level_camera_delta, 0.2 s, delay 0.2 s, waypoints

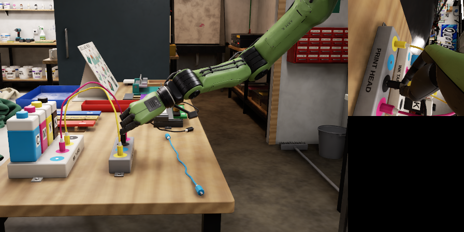R -139 306 1046, -69 62 38, -49 -2 -87, 0, tips 14 38 124, 16 56 125, 6 45 63, -10 42 57. Base. Camera 388, 0 24 97, 100 -1 0

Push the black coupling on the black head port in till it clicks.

R500511505494496502500t503510497i502489496m500500500r500500500
